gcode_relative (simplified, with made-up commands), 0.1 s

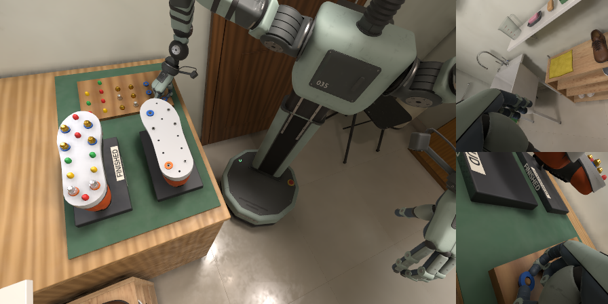R 201 -551 30, 0 1 -100, 94 -33 0, 8, tips 15 24 91, 15 53 92, 6 37 56, -8 34 51. L 545 135 380, 0 0 -100, -100 0 0, 81, tips 13 10 103, 18 -89 104, 3 -89 105, -11 -90 102. Base. Camera 750 -158 737, -53 -8 -84, -38 91 15

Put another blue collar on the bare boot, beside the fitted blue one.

T1 G91 G1 X0.4 Y0.1 Z1.6 A0.0 B0.0 C0.0 S0.0
